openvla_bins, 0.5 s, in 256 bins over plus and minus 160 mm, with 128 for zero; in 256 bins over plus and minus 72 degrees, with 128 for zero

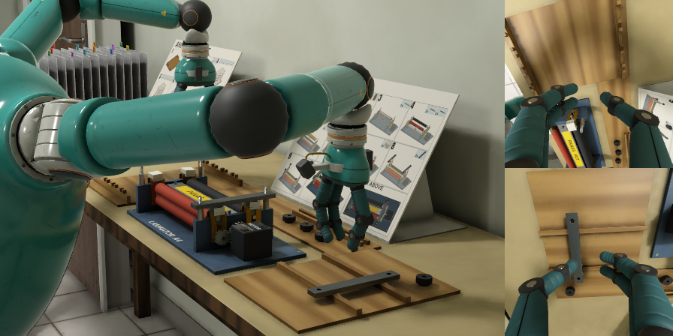R 141 106 1302, -1 97 26, -49 -23 84, 32, tips 0 -25 145, 12 24 147, -12 24 147. L -124 -96 1851, -1 97 24, 97 -5 24, 32, tips 0 25 145, 12 -24 147, -12 -24 147. Base. Camera 1308, 0 -97 -24

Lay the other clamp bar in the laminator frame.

140 148 119 127 128 128 64 128 128 128 128 128 128 128 128 128 128 128 128 128 128 128 65 128 128 128 128 128 128 128 128 128 128 128 128
